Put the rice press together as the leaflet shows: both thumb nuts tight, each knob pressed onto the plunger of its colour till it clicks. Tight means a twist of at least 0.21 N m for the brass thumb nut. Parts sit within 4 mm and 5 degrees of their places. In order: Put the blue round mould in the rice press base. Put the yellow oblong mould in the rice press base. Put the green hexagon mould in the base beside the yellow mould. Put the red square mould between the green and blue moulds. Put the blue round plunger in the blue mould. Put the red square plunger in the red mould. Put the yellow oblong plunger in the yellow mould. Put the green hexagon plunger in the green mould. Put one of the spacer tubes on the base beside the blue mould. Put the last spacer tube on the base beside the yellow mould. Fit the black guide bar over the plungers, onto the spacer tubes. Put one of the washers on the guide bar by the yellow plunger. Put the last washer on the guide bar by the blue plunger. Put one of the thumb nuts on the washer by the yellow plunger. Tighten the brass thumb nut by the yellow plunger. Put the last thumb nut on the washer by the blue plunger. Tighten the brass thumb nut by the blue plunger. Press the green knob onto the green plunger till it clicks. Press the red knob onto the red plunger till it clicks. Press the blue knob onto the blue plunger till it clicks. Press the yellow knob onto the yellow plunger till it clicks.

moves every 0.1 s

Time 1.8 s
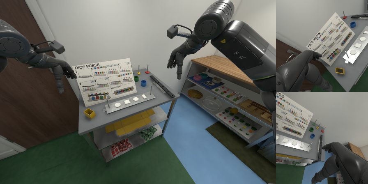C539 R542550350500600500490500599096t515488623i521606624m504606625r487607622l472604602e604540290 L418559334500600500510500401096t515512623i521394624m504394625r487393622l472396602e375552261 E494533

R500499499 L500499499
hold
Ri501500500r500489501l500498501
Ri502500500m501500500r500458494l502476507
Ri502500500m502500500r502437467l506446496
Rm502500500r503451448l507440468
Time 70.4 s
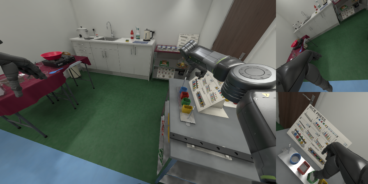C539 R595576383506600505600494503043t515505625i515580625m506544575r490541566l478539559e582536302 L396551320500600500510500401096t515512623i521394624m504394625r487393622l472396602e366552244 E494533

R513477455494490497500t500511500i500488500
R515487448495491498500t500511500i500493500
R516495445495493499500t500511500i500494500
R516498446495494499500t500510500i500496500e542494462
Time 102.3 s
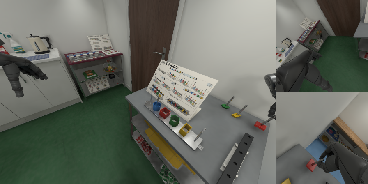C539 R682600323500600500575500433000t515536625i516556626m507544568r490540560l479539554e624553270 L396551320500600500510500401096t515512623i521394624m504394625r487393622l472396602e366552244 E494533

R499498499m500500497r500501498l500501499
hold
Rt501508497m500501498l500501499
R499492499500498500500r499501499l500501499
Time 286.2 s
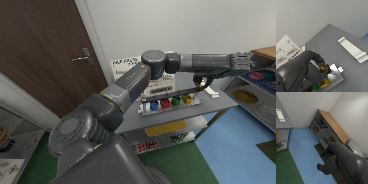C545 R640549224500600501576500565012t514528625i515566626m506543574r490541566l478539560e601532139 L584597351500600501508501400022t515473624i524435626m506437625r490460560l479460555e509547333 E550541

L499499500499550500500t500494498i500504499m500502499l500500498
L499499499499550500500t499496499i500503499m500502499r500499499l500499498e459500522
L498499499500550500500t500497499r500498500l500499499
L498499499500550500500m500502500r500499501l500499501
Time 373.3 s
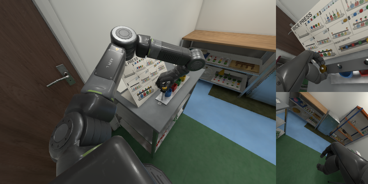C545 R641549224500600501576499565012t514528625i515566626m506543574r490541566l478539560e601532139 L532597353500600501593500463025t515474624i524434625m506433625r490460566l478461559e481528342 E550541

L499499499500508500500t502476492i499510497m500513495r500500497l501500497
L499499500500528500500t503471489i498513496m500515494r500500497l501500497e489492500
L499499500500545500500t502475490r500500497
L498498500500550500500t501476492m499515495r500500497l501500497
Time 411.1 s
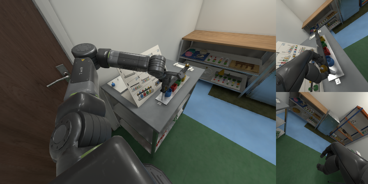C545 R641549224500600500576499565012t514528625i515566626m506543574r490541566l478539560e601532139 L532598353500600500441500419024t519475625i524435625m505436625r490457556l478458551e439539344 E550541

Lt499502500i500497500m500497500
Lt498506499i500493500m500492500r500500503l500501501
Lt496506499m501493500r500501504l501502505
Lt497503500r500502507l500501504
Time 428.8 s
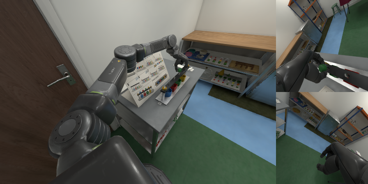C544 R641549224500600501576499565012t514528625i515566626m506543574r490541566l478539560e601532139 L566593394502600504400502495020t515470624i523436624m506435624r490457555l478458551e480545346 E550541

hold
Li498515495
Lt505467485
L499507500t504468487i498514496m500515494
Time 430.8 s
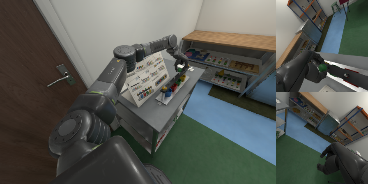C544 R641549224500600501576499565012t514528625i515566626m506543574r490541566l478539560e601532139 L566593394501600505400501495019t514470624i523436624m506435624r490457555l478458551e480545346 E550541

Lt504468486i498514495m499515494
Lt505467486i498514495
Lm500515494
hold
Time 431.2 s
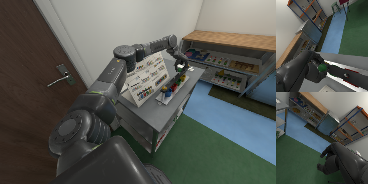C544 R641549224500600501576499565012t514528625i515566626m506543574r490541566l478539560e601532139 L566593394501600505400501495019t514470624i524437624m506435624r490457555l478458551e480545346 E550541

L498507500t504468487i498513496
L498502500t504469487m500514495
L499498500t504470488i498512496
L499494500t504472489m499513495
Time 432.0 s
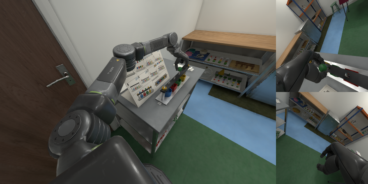C545 R641549224500600501576499565012t514528625i515566626m506543574r490541566l478539560e601532139 L565591393500600505400500495020t515470624i523435625m506434625r490457555l478458551e479543346 E550541

hold
L500498499t502481494i499509498
L501494497502500500500
L503490495503500500500m500510496e499490499
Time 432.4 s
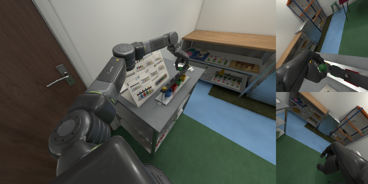C545 R641549224500600500576499565012t514528625i515566626m506543574r490541566l478539560e601532138 L565590393500600506400500495020t515469624i523435625m506434625r490457555l478458551e479543346 E550541

L502496496503500500500
L501504497t501482494
L499506499
hold
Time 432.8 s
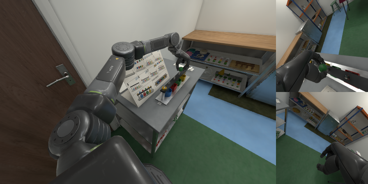C545 R641549224500600501576499565012t514528625i515566626m506543574r490541566l478539560e601532139 L566591392500600508400500495020t515469624i523435625m506434625r490457555l478458551e478541346 E550541

hold
hold
L499502500499500499500
L499505500498500499500
L499508500498500499500
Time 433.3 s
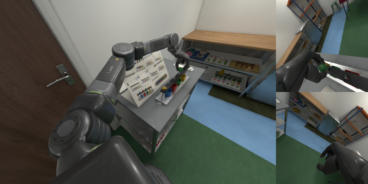C545 R641549224500600501576499565012t514528625i515566626m506543574r490541566l478539560e601532139 L566591392500600508400501495020t515469624i523435625m506434625r490457555l478458551e478543346 E550541

L499508499
L499507499
L499506500
L499504500
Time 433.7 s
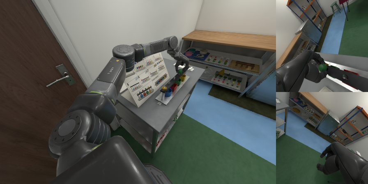C545 R641549224500600500576499565012t514528625i515566626m506543574r490541566l478539560e601532138 L566595392501600506400501495020t515469624i523435625m506434625r490457555l478458551e478544346 E550541

hold
hold
hold
L499502500t501477492i499511496m500512495
L499504500t501476491i498512496
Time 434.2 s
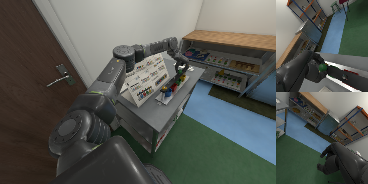C545 R641549224500600501576499565012t514528625i515566626m506543574r490541566l478539560e601532139 L566596392501600506400502495019t515469624i524436625m506434624r490457555l478458551e478545346 E550541

L499506500t502474490i498513496m500513495
L499508500t503470487i498514495m499515493
L499510500t504467485i498516494m499517492
L499512500t504466484i498517494
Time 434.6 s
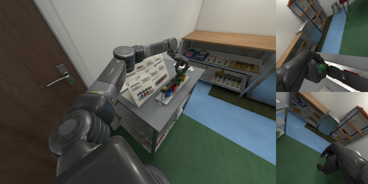C544 R641549224500600501576499565012t514528625i515566626m506543574r490541566l478539560e601532139 L567597392502600507400502495019t514469624i524437624m506435624r490457555l478458551e479546347 E550541

L498512500
Li497516494
hold
hold
L498506501
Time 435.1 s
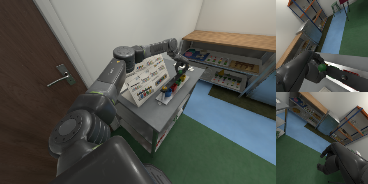C544 R641549224500600501576499565012t514528625i515566626m506543574r490541566l478539560e601532139 L567597392502600507400502495018t514469623i523436624m506434624r490457555l478458551e479546347 E550541

L498502501
L499498501
L499495500
L499497500
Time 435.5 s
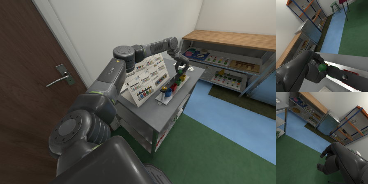C545 R641549224500600500576500565012t514528625i515566626m506543574r490541566l478539560e601532139 L566596392501600506400501495019t514469623i523436624m506434624r490457555l478458551e478545346 E550541

L499500500t504469487i498515495m500516494
Lt503476492i499511497m500512496
Lt503476491
L499501499
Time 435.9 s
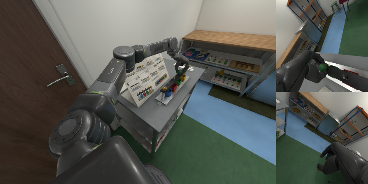C545 R641548224500600501576499565012t514528625i515566626m506543574r490541566l478539560e601532139 L566596392501600506400501495019t514469624i524436625m506434625r490457555l478458551e478545346 E550541

L499501499m500513495
Lt503475490i498513495m499514494
Lt503471488i497514495m499516493
Lt501485495i498507498m500508497
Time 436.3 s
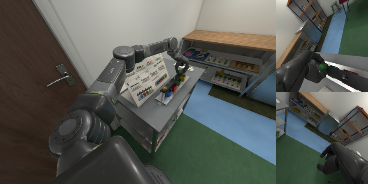C545 R641549224500600501576499565012t514528625i515566626m506543574r490541566l478539560e601532139 L567596392501600506400502495019t514469624i523436625m506434624r490457555l478458551e478545346 E550541

Lt501500500i500500501m501500500
Lt500501500i501499500m500499500
Lt500501500i501498500m500498500
Lt500501500i500498500m500498500
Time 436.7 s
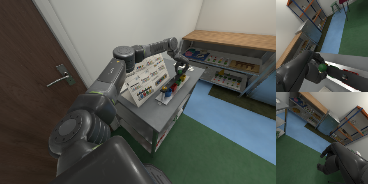C545 R641549224500600501576499565012t514528625i515566626m506543574r490541566l478539560e601532139 L566597392501600506400501495024t515472624i524434625m506432625r490457555l478458551e478545346 E550541

Lt500502500i500497500m500497500
Lt500508500i500494500m500494500r500502504l500501503
Lm500496500r500501503
Lt500505500r500502506l501502506
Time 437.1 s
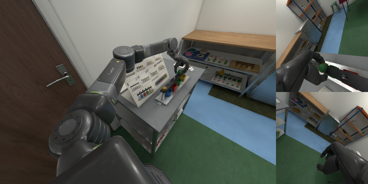C545 R641549224500600500576500565012t514528625i515566626m506543574r490541566l478539560e601532139 L566597392501600506400501495035t515478624i524428625m506427625r490458558l478459553e478546346 E550541

Li499499500
Ll500500503
Lr500500502l500500502
Lr500500502l500500502
Lr500500502
Lr500500502
L499497500t500503500i500497500m500497500r500500502
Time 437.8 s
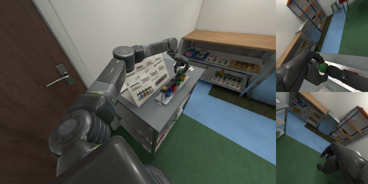C545 R641549224500600501576499565012t514528625i515566626m506543574r490541566l478539560e601532138 L566597392501600506400501495037t515479624i523427625m506427625r490460565l478461559e478545346 E550541

L498487500
L495475501500499500500e498487499
L483468506499494499500e487481501
L470466512497488499500
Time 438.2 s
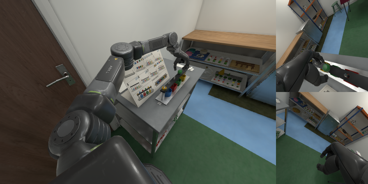C545 R640549224500600500576500565012t514528625i515566626m506543574r490541566l478539560e600532138 L564589393501600506400502492043t514482624i523424625m506424625r490460566l478461559e475541346 E550541

L461465516497485499500
L459465518497484499500
L459465519498483499500
L460465520499483499500
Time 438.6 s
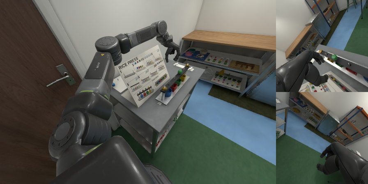C545 R641549224500600500576499565012t514528625i515566626m506543574r490541566l478539560e601532138 L548574400502600502405503469043t514482624i523424625m506424625r490460566l478461559e463535346 E550541

L460465521499483499500
L460466522499483499500e482485495
L459466523500483500500
L460467523500484500500
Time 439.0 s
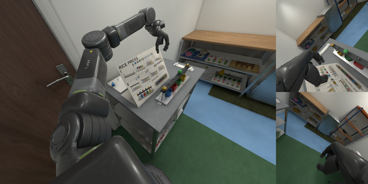C545 R641549224500600500576500565012t514528625i515566626m506543574r490541566l478539560e601532139 L531560409503600502416504446043t514482624i523424625m506424625r490460566l478461559e454529344 E550541

L459471526499484500500
L458476527499484501500
L458489526499485501500
L457501526499485501500
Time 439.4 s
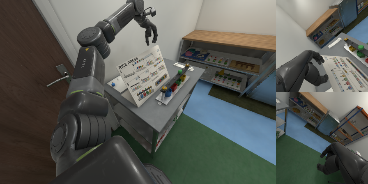C545 R641548224500600500576499565012t514528625i515566626m506543574r490541566l478539560e601532139 L516551419502600501428503430043t514482624i523424625m506424625r490460566l479461559e452527343 E550541

L459519522499487501500e486508500
L465533517499490500500e481512501
L469542512498493499500
L472547509498494498500
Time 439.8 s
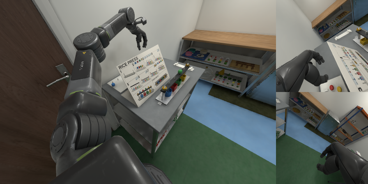C545 R641548224500600500576500565012t514528625i515566626m506543574r490541566l478539560e601532139 L498563428503600499442500418043t514482624i523424625m506424625r490460566l479461559e446531344 E550541

L473548507498495497500
L473548506497495496500
L473549505497496496500
L473548506497497496500e488518499
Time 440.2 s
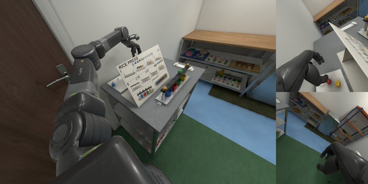C545 R641548224500600500576499565012t514528625i515566626m506543574r490541566l478539560e601532139 L487584431508600495448499415043t514482624i523424625m506424625r490460566l479461559e437542343 E550541

L474547506499497498500e491516499
L477546507501496500500e495516501
L482544507503496504500e498514500
L487538507505497508500e503511503
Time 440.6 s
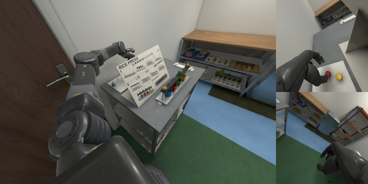C545 R641548224500600500576499565012t514528625i515566626m506543574r490541566l478539560e601532139 L478605434508600495452500412043t514482624i523424625m506424625r490460566l479461559e435548343 E550541

L493531505504498507500e505507501
L497524503503499505500
L499512501502499502500
L500503499
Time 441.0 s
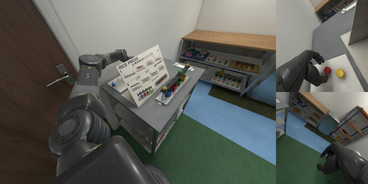C545 R641549224500600500576499565012t514528625i515566626m506543574r490541566l478539560e601532138 L476615436500600500454500411043t514482624i523424625m506424625r490460566l479461559e437551344 E550541

hold
hold
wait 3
L501498499
L502498499
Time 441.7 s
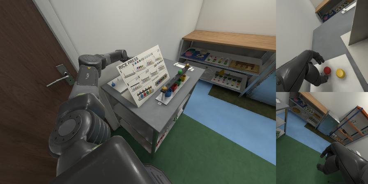C545 R641549224500600500576499565012t514528625i515566626m506543574r490541566l478539560e601532139 L476615436500600500454500411043t514482624i523424625m506424625r490460566l479461559e437551344 E550541

hold
hold
hold
L498507498
L497516497
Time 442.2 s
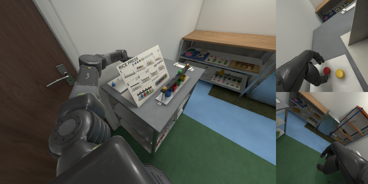C545 R641549224500600500576499565012t514528625i515566626m506543574r490541566l478539560e601532139 L476616436500600500454500411043t514482624i523424625m506424625r490460566l479461559e437551344 E550541

L498518497500500501500
L499514499
L500507499
hold
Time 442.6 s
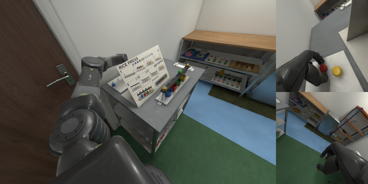C545 R641549224500600500576499565012t514528625i515566626m506543574r490541566l478539560e601532138 L475623436499600500454499411043t514482624i523424625m506424625r490460566l479461559e438554344 E550541

hold
Lt501497500i500502500m500502500
Lt501492500i500508500m500507500
Lt500488500i500511500m500511500
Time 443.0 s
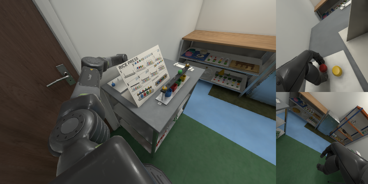C545 R641549224500600500576499565012t514528625i515566626m506543574r490541566l478539560e601532139 L475623436499600500454500411033t515477624i523430625m506428625r490460566l479461559e438554344 E550541

Li500510500m500511500
Lt501493499i500503499m500503499r500500499
Lt502480494i499508497m499507497r500500497l500500498
Lt504467486i498514495m499513494l501500497
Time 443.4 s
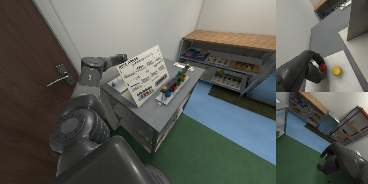C545 R641549224500600500576499565012t514528625i515566626m506543574r490541566l478539560e601532139 L475623436499600500454500411021t515470623i524434625m506434624r490460564l478461558e438554344 E550541

Lt504467485i498517494m499515493r500500497
L500497499t504467485i497520493m500517492r500500497l501499498
L500492499m500518493l500500498
L500485499t504471488i497519494m499516494r500500497l500500498
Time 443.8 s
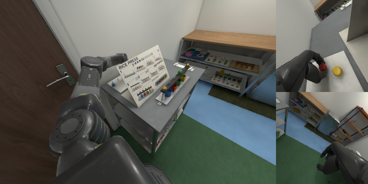C545 R641549224500600500576499565012t514528625i515566626m506543574r490541566l478539560e601532138 L475621436499600500454500411019t514469623i524434625m507434624r490460561l479460555e437553344 E550541

L500481499t503478492i498515496m499512496l500500498
L501481499t503480493i498513496r500500497l500499498
L500487499t503481493m500510496l500499498
Lt503482494i498512496m500509496r499499498l500499498
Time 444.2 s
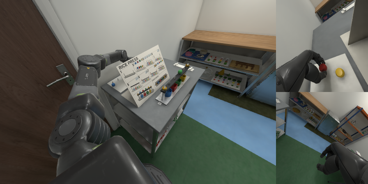C545 R641549224500600500576499565012t514528625i515566626m506543574r490541566l478539560e601532139 L475615436499600500454500411020t515470623i523434625m506435625r491460558l479459552e436551344 E550541

Lt502483495i499511497m500509497
Lm500508497l500499499
Lt502482494r500499499
L501492498499501498500
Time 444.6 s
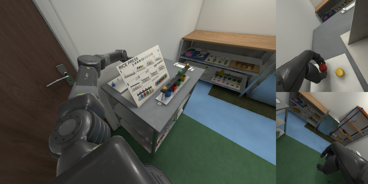C545 R641549224500600500576499565012t514528625i515566626m506543574r490541566l478539560e601532139 L475615436499600500454500411020t515470624i524435625m506435625r490459557l478458551e436551344 E550541

L503480496498502496500
L504468493496502494500t503480494i498511497m500509497r500498499
L507459491496502494500
Re500501500 L510454489497501495500t503480493i498512496e494485497
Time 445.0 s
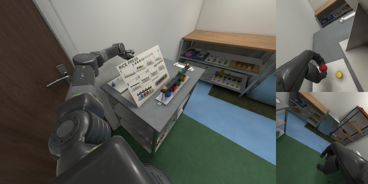C545 R641548224500600500576499565012t514528625i515566626m506543574r490541566l478539560e601532138 L478602433508600495452499412020t515470624i524434625m506435625r490457556l478458551e434549343 E550541

L514450488e495483497
L517449487500499501500t502481493e497482496
L520449486501498504500t503478492i498513496m500510496
L522449485503496505500t503475491i498514495m499512495
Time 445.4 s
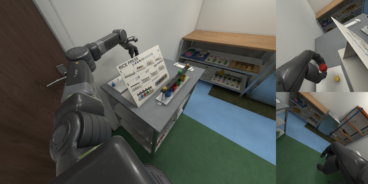C545 R641549224500600500576499565012t514528625i515566626m506543574r490541566l478539560e601532139 L485581428506600496454499411020t515470623i524435625m506435625r490457556l478458551e432541342 E550541

L522450486504495505500t504472489i497516495m499513494
L523450485504494504500
L522451485503494502500
L524453484502494499500m500512495e511479498
